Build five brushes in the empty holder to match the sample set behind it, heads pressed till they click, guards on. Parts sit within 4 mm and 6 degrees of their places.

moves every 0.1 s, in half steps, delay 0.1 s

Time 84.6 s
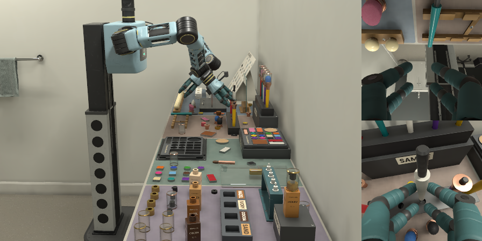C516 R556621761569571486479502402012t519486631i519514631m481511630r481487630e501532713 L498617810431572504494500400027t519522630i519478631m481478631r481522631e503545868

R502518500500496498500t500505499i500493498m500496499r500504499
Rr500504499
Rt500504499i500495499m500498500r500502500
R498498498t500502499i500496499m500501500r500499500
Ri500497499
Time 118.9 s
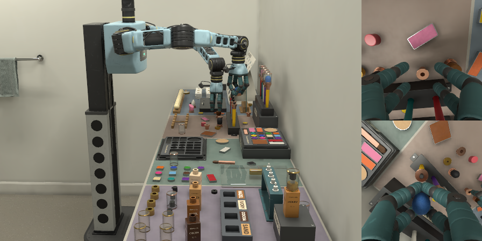C516 R560602734500600500434500575000t519495632i519506632m481506631r481493631e496536692 L539632784500600500519500598037t519526631i519473631m481473631r481527631e509550849

L498498502
hold
L498498502
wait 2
R479516488498498500500t499514492i500478488m500481489r500518490
R466532474498498502500t499521488i500469480m500472482r500528483
R466538474t499521488i500469479m500470480r500529481
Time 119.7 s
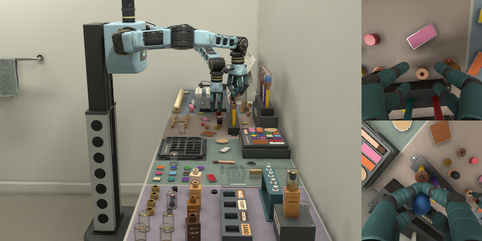C516 R559603733500600500434500575000t520497630i519505631m481505631r481493631e496536691 L540632784500600500519500598037t519526631i519473631m481473631r481527631e509550849

R481532485
R492524497i500469478m500471480
R498520500t498519488
R498520502t498515491i500473483m500477485r500524485
R496524500i500472482m500476484r500525484 L498500502
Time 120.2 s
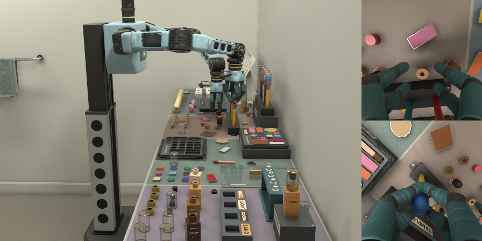C516 R556609731500600500433500575000t520497630i519506632m481503630r481494631e494538687 L540632784500600500519500598037t519526631i519473631m481473631r481527631e509550849

R498530498t498518489i500469479m500473482r500528482
R498536498t498520488i500468478m500472481r500529481e505512508
R500540498m500473481e505508510
R500542496e505512508
R500542496m500474482
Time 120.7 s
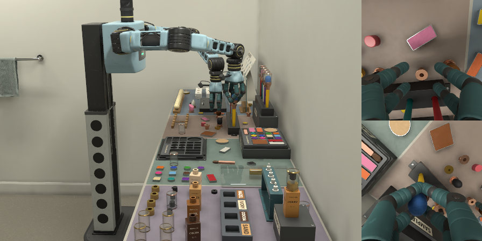C516 R555610731501600500433500575000t520497630i519504631m481502629r481492631e494538688 L539632785500600500519500598037t519526631i519473631m481473631r481527631e509550849

R500540496r500530480
R500528494
R500518494m500475483
R498516496
hold
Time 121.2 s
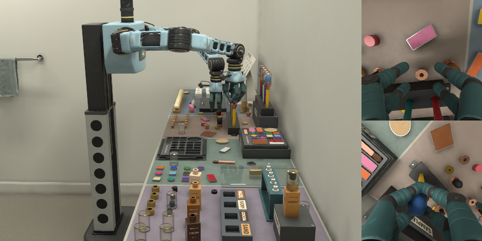C516 R556610731500600500433500575000t520497630i519504631m481502629r481492631e494538688 L539632785500600500519500598037t519526631i519473631m481473631r481527631e509550849

R496516498
hold
hold
hold
R498502498
R498488498
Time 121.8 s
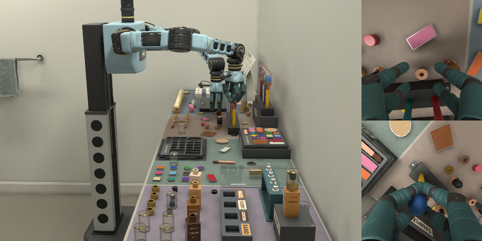C516 R555610731500600500433500575000t520497630i519504631m481502629r481492631e494538688 L539632784500600500519500598037t519526631i519473631m481473631r481527631e509550849

R498478500
R496470500t498519489m500474482
R494474502
hold
hold
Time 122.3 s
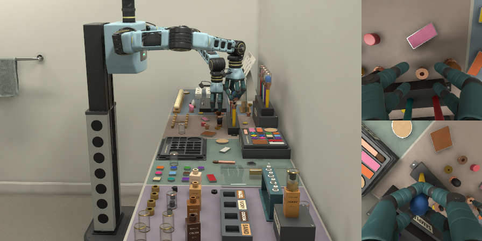C516 R556606731500600500433500575000t520498630i519505631m481502629r481492631e494537687 L540632784500600500519500598037t519526631i519473631m481473631r481527631e509550849

hold
hold
hold
hold
hold
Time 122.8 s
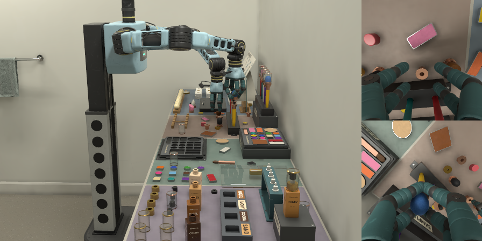C516 R555605731499600500433500575000t520498630i519506632m481502629r481492631e494536687 L540632784500600500519500598037t519526631i519473631m481473631r481527631e509550849

hold
R498500502
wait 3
R507490510
R517482517500502498500
R522478520
R520480521500502498500
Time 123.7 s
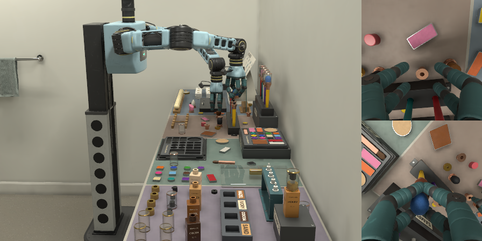C516 R557604732500600500434500575000t520498630i519506632m481502629r481492631e495536689 L540632784500600500519500598037t519526631i519473631m481473631r481527631e509550849

R513486515
R505492508
hold
hold
R481518483
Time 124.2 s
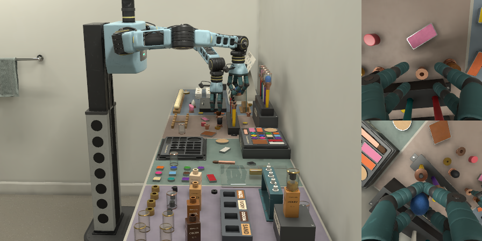C516 R560602735500600500434500575000t520498630i519506632m481502629r481492631e496536692 L540632784500600500519500598037t519526631i519473631m481473631r481527631e509550849

R466534472502500500500
R468540472e483512465
R479532484e493508484
R492524495
R496520500
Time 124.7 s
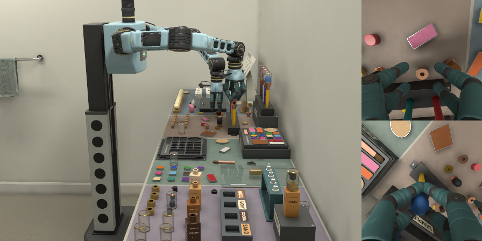C516 R555608730500600501434500575000t520498630i519506632m481502629r481492631e494537687 L540632784500600500519500598037t519526631i519473631m481473631r481527631e509550849

R498518502
R498524500
R498530500
R498534498
R500538498
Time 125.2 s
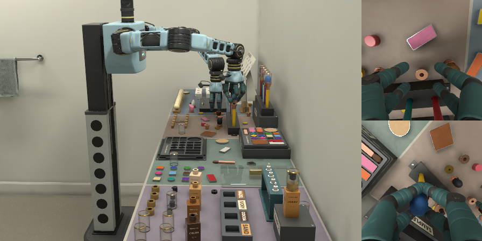C516 R555610731501600501434500575000t521499629i519505632m481501628r481492631e494538687 L539632785500600500519500598037t519526631i519473631m481473631r481527631e509550849

R500542498m500475483
hold
R498540496
R504504498500500500500 L504502498
hold
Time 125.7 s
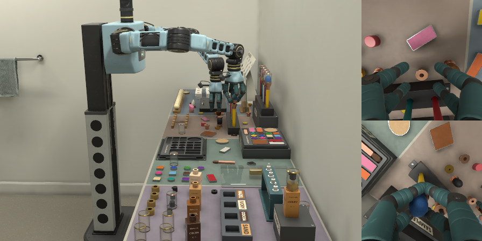C516 R555610731502600501434500575000t521501627i519507632m481501628r481492631e494539687 L539632785500600500519500598037t519526631i519473631m481473631r481527631e509550849

hold
hold
R494504500i500465476
hold
R498500500t498514491i500466476
